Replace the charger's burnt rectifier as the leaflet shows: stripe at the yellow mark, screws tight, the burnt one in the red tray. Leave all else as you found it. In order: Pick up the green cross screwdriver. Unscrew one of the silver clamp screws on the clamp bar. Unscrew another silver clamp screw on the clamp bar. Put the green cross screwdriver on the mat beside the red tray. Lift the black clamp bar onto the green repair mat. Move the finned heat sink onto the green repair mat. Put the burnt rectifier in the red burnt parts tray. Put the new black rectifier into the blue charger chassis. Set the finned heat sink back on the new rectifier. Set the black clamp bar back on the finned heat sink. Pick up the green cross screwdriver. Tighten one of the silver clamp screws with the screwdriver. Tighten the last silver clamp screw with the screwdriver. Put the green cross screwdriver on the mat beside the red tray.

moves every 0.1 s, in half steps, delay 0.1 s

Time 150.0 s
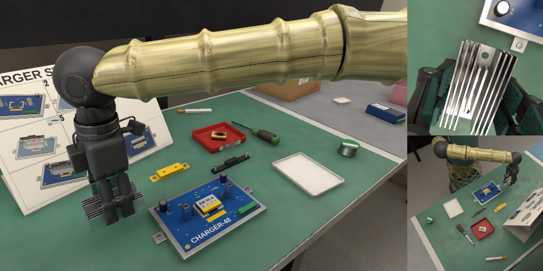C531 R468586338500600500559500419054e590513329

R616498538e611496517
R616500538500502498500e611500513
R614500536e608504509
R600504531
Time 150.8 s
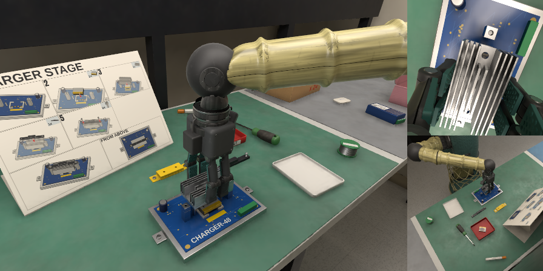C531 R508587351500600500558500418054e625513332

hold
hold
hold
R498500498
R498504498
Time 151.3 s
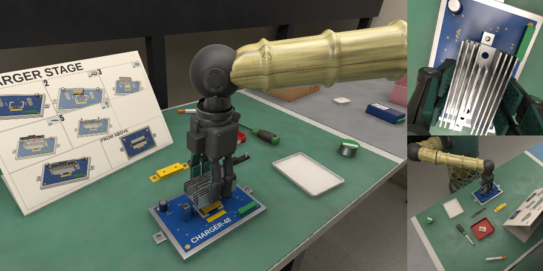C531 R508588351500600500558500418054e625513332

R498514500
R498522500e499514510
R498526500
R498524500
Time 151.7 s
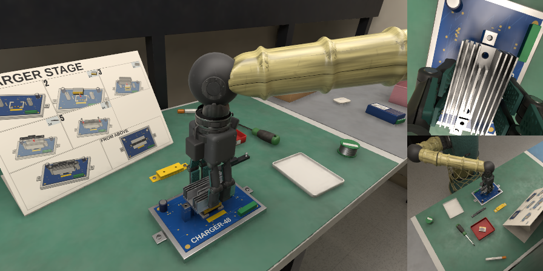C531 R508591351500600500558500418054e625515333

R498518500
R500514500
R500508500
R500504500
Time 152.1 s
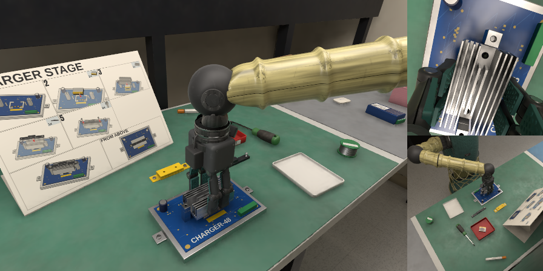C531 R507595351500600500558500418054e624516334

hold
hold
R500504498500498500512
hold
hold
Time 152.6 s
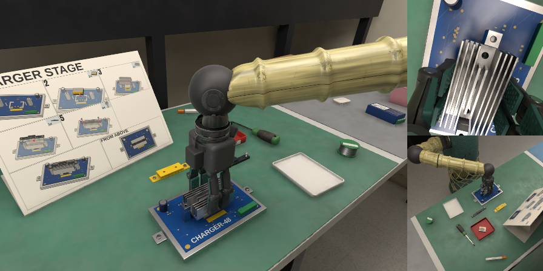C531 R507596351500600500558500419057e624517334

hold
R500496500
R500494500
R500484500
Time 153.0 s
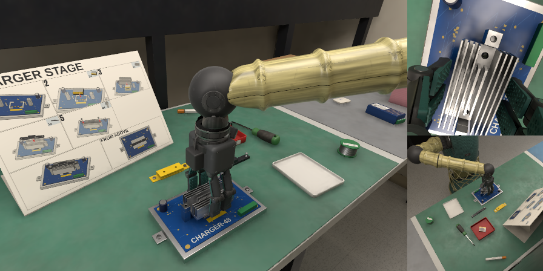C531 R507596351500600500559500419066e625516334

R500466502
R505456514e509492493
R514458535e512500497
R526474564e518508503
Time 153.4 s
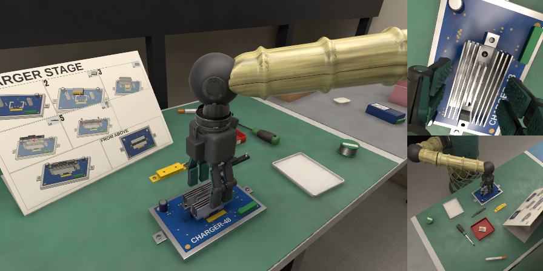C531 R508589353500600500559500419066e626515332

R536492591e519520511
R541508609e519530515
R546516619e515534517
R545518613502502500500e511532517
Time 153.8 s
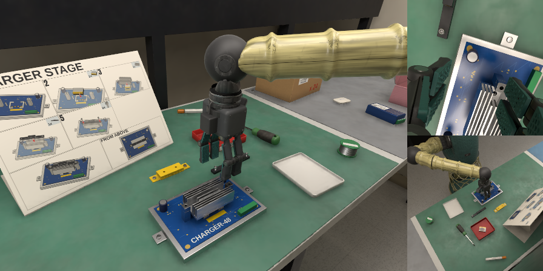C531 R516587374500600499559499419066e630521336

R539516601e505530516
R531518576
R519518547
R509514523
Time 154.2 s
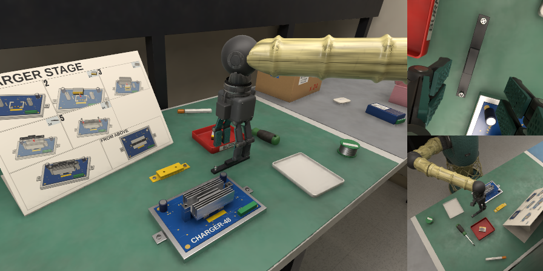C531 R524591392500600499558500419066e631526338

R501506508
hold
hold
hold
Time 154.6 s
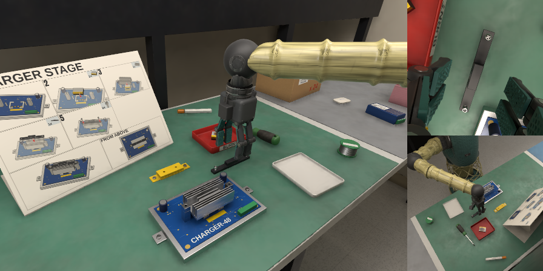C531 R525593396500600500558500419066e631527339

R498502498
R498508498
R500522500
R500532500
R498538500
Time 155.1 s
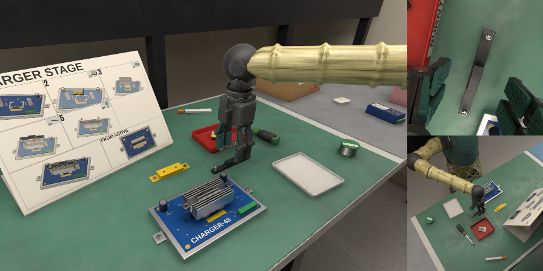C531 R525597396500600500558500419066e631528339

R498536500e501518508
R500526500e501516508
R500514500
hold
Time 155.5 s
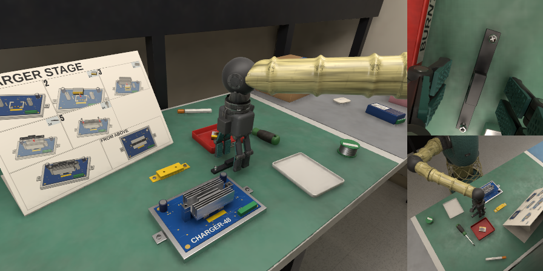C531 R525603396500600500558500418066e631531340

hold
hold
hold
R500500500500500500460
R500500498500500500460
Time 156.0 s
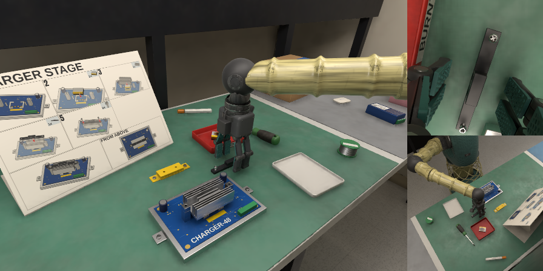C531 R525603396500600500558500419066e631531341

R500500498500500500460
R500498500500500500463
hold
hold
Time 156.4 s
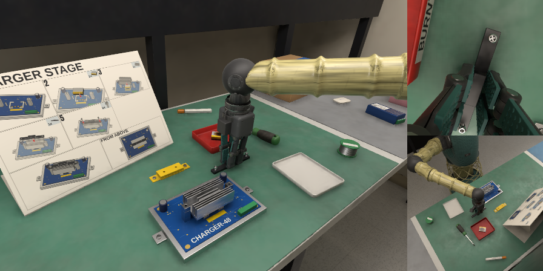C531 R525603396500600500558500419014e631531340

hold
R500496498
R500490498
R498474500
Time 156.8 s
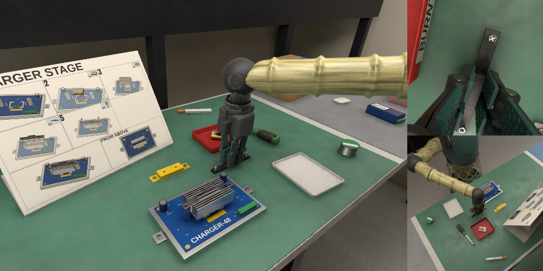C531 R525603396500600500558500419013e631531340

R498456500
R498442496e499480490
R497436490e499478490
R488444469e497474488
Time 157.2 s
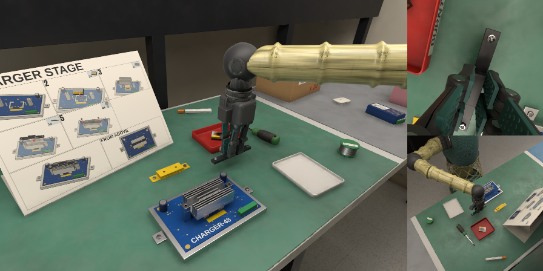C531 R525591395500600500558500419013e631526338

R478454444e497470486
R467470418e497470484
R461480399e493470484
R455486391e489470483
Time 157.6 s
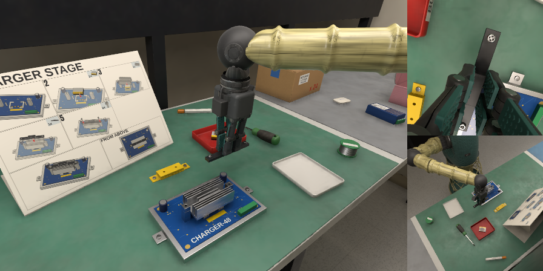C531 R518584378500600501558501418013e630519335

R455488389e483470485
R457494393e481474487
R464500407e481480489
R474510436e484490495
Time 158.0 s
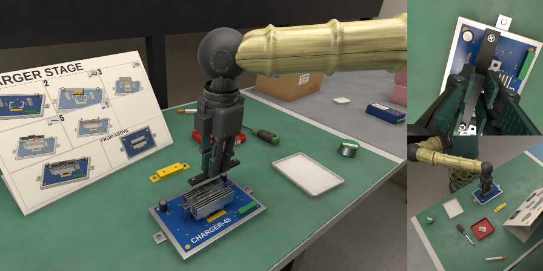C531 R510583358500600501558501418013e628514332

R484516463
R493514484
R498508496
hold
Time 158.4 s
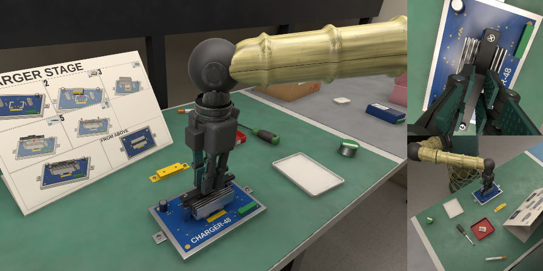C531 R507585351500600500558500418013e625513331

R500502500
hold
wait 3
R500502500
R500508500
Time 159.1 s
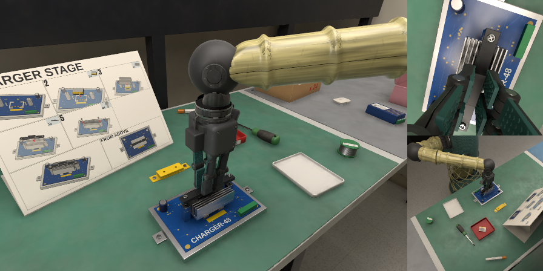C531 R507586351500600500558500418013e625513331

R500514500
R500514500
R500512498
R500506498
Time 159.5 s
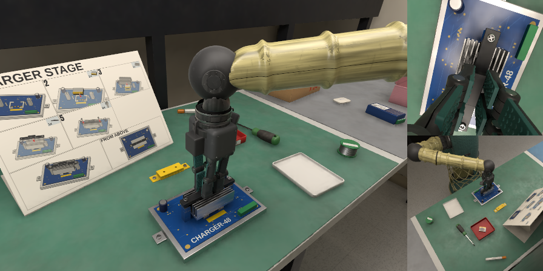C531 R507588351500600500558500418013e625514332

R500504500
hold
hold
R500504500500500500540
hold
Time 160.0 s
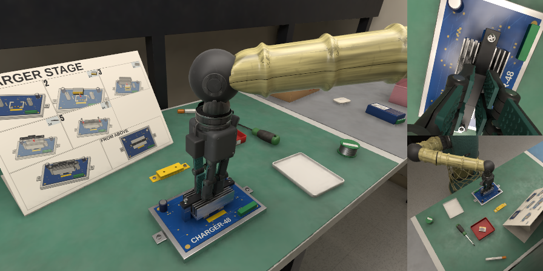C531 R507589351500600500558500418013e625514332

hold
hold
hold
hold
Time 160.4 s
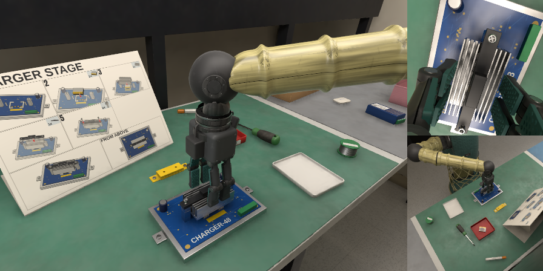C531 R507590351500600500558500418054e625514332

R500496500
R500494500
R500484500500502500500
R502472502e502494496
